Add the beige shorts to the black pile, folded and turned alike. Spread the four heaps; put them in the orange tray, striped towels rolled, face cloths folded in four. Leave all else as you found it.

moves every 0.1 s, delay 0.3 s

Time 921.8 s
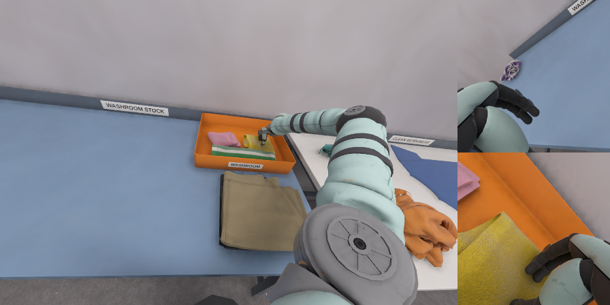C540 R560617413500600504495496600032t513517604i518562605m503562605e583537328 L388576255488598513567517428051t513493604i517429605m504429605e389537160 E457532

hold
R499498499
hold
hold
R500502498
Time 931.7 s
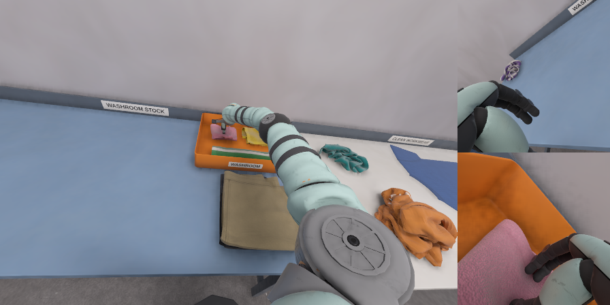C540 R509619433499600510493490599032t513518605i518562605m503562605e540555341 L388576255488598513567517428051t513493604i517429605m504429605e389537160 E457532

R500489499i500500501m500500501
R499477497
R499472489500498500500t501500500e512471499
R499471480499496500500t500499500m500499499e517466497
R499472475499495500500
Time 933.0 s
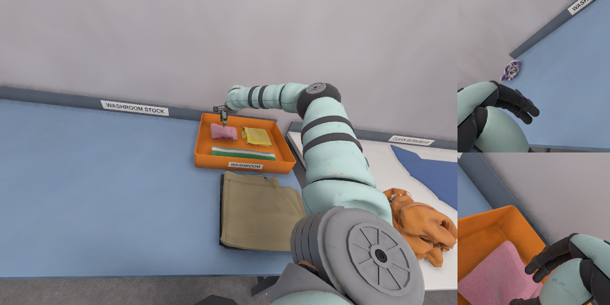C540 R507596415499600507480493598032t513517605i518562606m503561605e559530336 L388576255488598513567517428051t513493604i517429605m504429605e389537159 E457532

R495486467497492500500
R495486468497492499500e512494493
R495486470497492499500e509494494
R497491481e504496497
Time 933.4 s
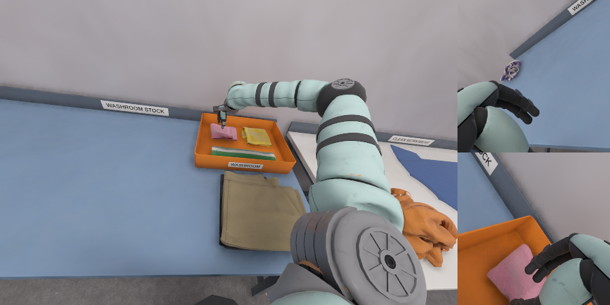C540 R504591402499600504468496595032t513517605i518562606m503561605e568526332 L388576255488598513567517428051t513493604i517429605m504429605e389537160 E457532

R499496493499498500500
R500498499499499500500
hold
hold
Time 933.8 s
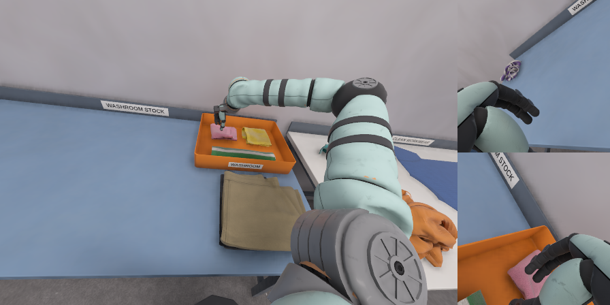C540 R502586390500600501459499591032t513517605i518562606m503561605e573524329 L388576255488598513567517428051t513493604i517429605m504429605e389537160 E457532

R511505499497504499500t500497500i500502500m500503500
R522511500495507498500t500492500i500508500m500508500
R526514501494507498500t500486500i500513500m500513500
R526515501493508498500t500485500i500514500m500514500
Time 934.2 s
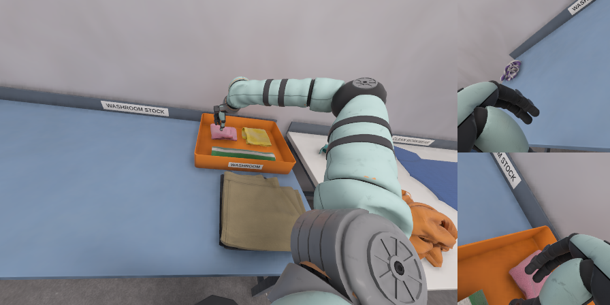C540 R502586390500600500458500591032t513517605i518562606m503561605e573524329 L388576255488598513567517428051t513493604i517429605m504429605e389537160 E457532

R525514501493508498500e505508500
R525513501494508498500
R526513501494508498500
R525514501493508498500
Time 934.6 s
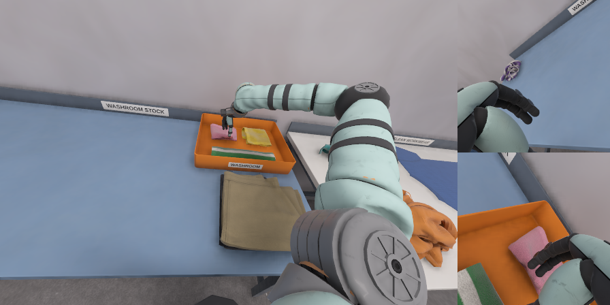C540 R512593391502600491469510594055t513506605i518573606m503573605e576526329 L387576255488598513567517428051t513493604i517429605m504429605e389537160 E457532

R524518501492508498500
R522521501491508498500
R521522501490509498500
R520521500491509499500
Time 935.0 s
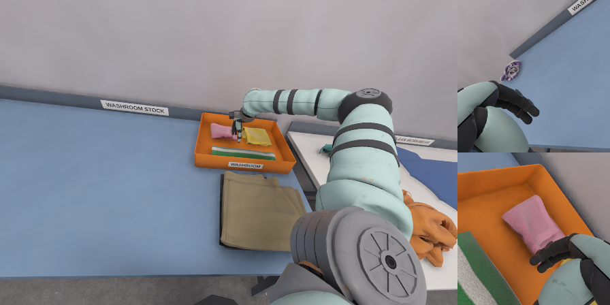C540 R524599391503598480481520596065t513500605i518578606m503578605e579529328 L388575255488598513567517428051t513493604i517429605m504429605e389537160 E457532

R513512500495505499500
hold
hold
hold
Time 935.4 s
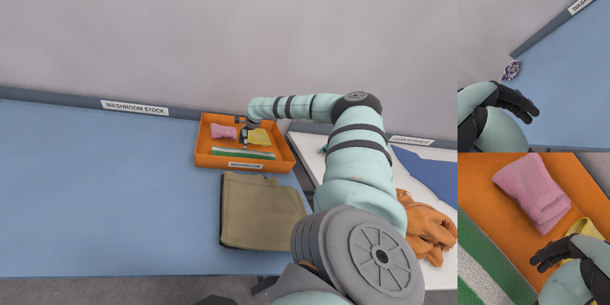C541 R533609391502594465494535594066t513500605i518578606m503578605e577531330 L388576255488598513567517428051t513493604i517429605m504429605e389537159 E457532

R500504498500500500500
R500510499
R500511499499500500500
R500510499
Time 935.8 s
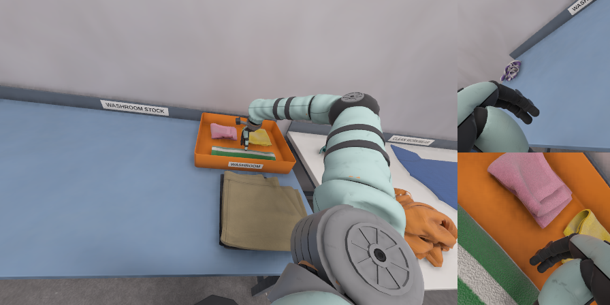C540 R534610391502593464496536593066t513500605i518578606m503578605e576532330 L388575255488598513567517428051t513493604i517429605m504429605e389537160 E457532

R501511499
R500510499500500500500
R500505499
R500500499
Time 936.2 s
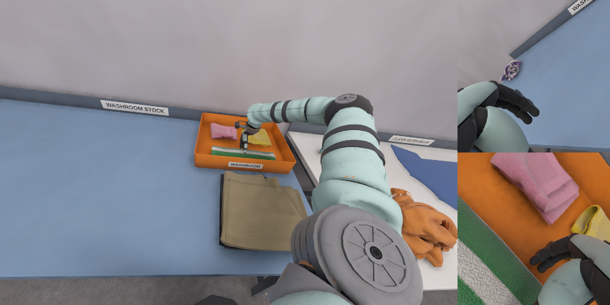C541 R534616391502593463496537593066t513500605i518578606m503578605e574533331 L388576255488598513567517428051t513493604i517429605m504429605e389537159 E457532

Rt500501500
Ri500501499
Rt500503500i500499499m500497500
Rt500508500i500493500m500491500
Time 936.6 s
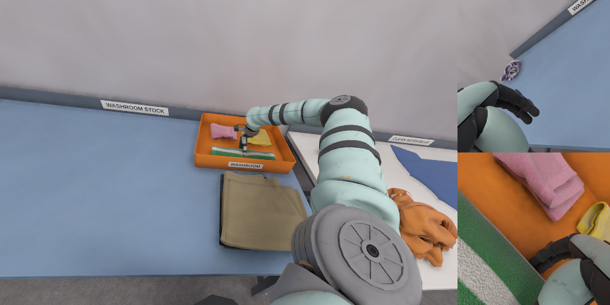C540 R534619392502593463496537593066t513500604i518577606m503578605e573534333 L388576255488598513567517428051t513493604i517429605m504429605e389537160 E457532

Rt500512500i500488500m500488500
R501499498t500512500i500486500m500488500
Rt500512500i500488500m500488500
Rt500511500i500489500m500489500
Rt500511500i500495500m500495500
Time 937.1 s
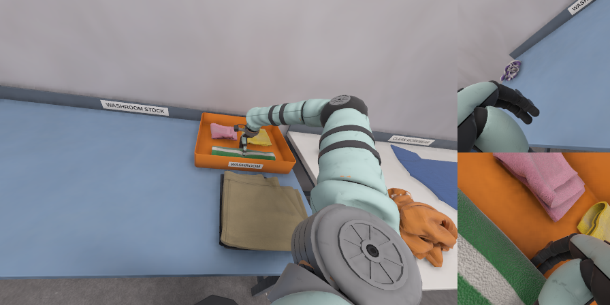C540 R534619391502593463496537593054t513505604i518572605m503571605e573534332 L388576255488598513567517428051t513493604i517429605m504429605e389537160 E457532

Rt500510500i500495500m500496500
Rt501514497i500491498m500495499
Rt503528490i499480493m500488496
Rt504536485i499476490m500485495
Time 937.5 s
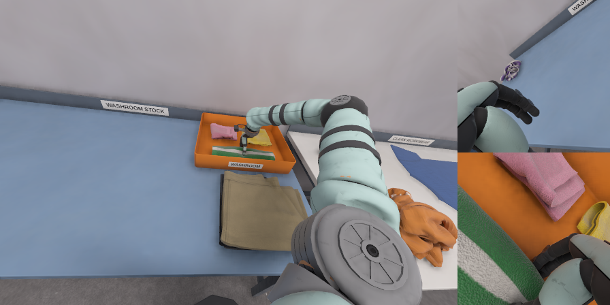C540 R534619391502593463496537593031t513515605i518558605m503558605e573534332 L388576255488598513567517428051t513493604i517429605m504429605e389537160 E457532

R500500499t503527490i499483494m500490497
Rt502520493i500489497m500494499
Rt502515496i499492498m501496500
R501501498t502511497i500493499
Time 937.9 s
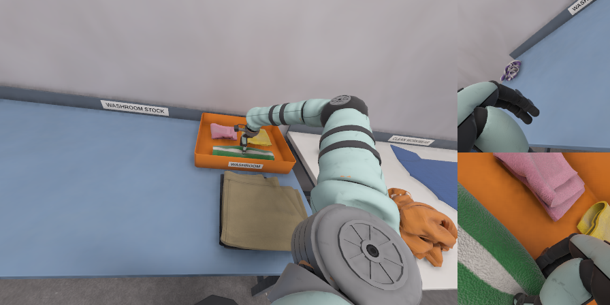C540 R534619391502593463496537593013t513525603i517549603m503551603e573534332 L388576255488598513567517428051t513493604i517429605m504429605e389537160 E457532

Rt501509498i500495499m500497500
R501501498t501507499i500495500m500497500
Rt500506499i500496499
R500501498t500505499i500497499
Rt500505499i500497499
R501501498m500498500
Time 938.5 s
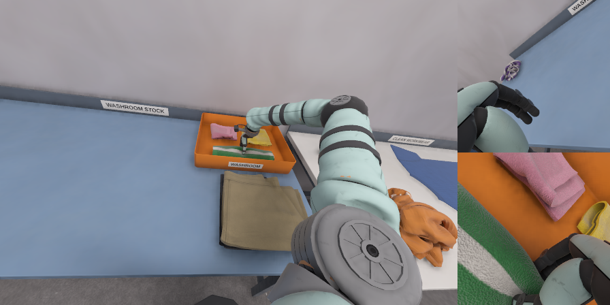C540 R534619391502593463496537593016t513522604i517550605m503550605e573534332 L388576255488598513567517428051t513493604i517429605m504429605e389537160 E457532

R501502498t500504500i500498500
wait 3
R501502498
hold
Rt500504499
hold
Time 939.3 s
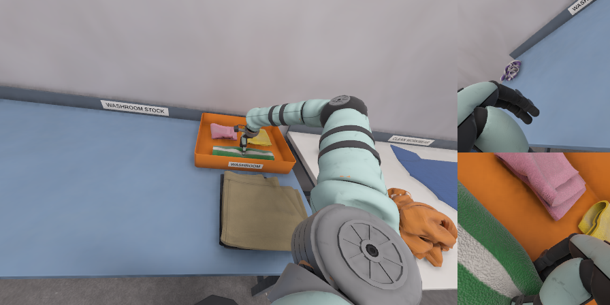C540 R534619391502593463496537593017t513521605i517550606m503550606e573534333 L388576255488598513567517428051t513493604i517429605m504429605e389537160 E457532

hold
R501495495505500500500
R501488492510500500500
R501484492511500501500
R501483493511500501500
R500483493509500501500
R499484494507500501500
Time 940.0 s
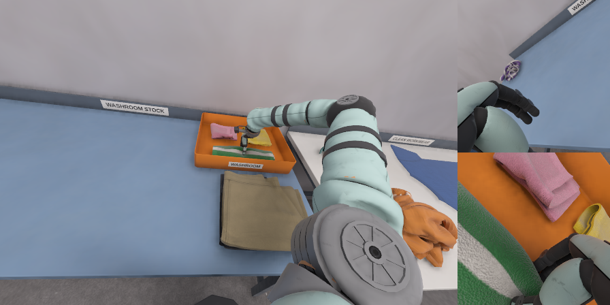C541 R534617390502595470496530595017t513520605i517550606m503550606e577533330 L388576255488598513567517428051t513493604i517429605m504429605e389537159 E457532

R500484495506500500500
R500484495505500500500
R500484494505500501500
R501485494505500500500
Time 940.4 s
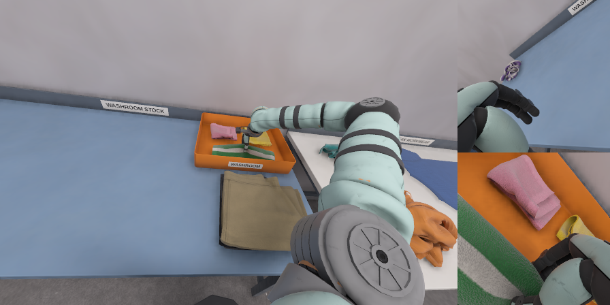C540 R534611388501599483495517599017t513520605i517550606m503550606e585532325 L388575255488598513567517428051t513493604i517429605m504429605e389537160 E457532

R501484494505500500500
R500485495505500500500
R500491497503500500500
R500496498
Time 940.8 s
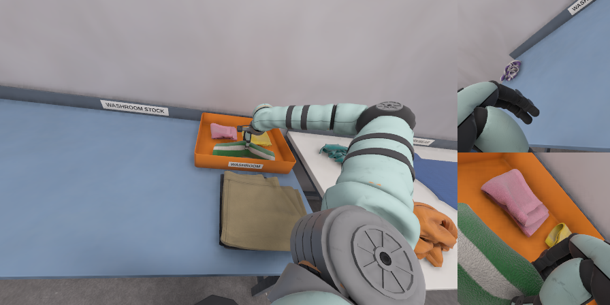C540 R534604386501600492496508600017t513520605i517550606m503550606e590532322 L388575255488598513567517428051t513493604i517429605m504429605e389537160 E457532

hold
hold
hold
hold
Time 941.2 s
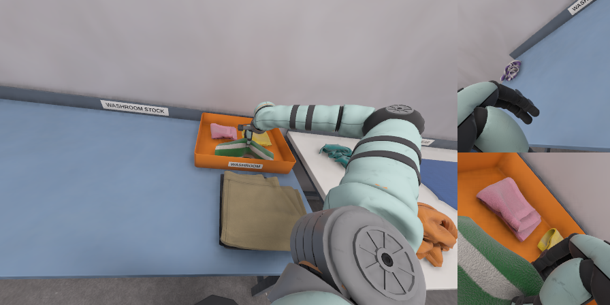C540 R534601385500600496496504600017t513520605i517550606m503550606e592532320 L388575255488598513567517428051t513493604i517429605m504429605e389537160 E457532

R500504501498500500500
R500509502496500500500
R500511503495500500500
R500511503494500500500
R501511502494500500500
R501510502495500500500
